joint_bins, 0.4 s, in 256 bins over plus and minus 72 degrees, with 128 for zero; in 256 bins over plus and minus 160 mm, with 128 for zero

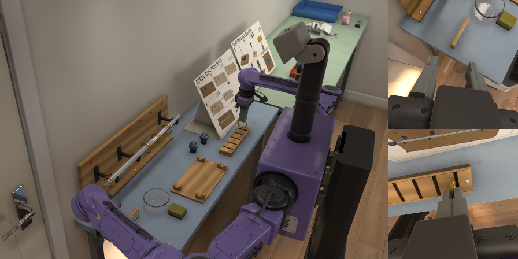R joints 117 111 65 115 -60 -115 49, 345 -518 84, 1 0 -100, -8 -100 0, 5. L joints 92 79 91 99 -33 -85 -34, 512 318 175, 16 -59 -79, -96 -27 0, 45. Torso joints 702. Base. Camera -23 1049 1073, 30 -78 -55, -92 -38 4

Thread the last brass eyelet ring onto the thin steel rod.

132 126 127 151 112 148 143 1 128 128 128 128 128 128 128 122 128 128 128 128
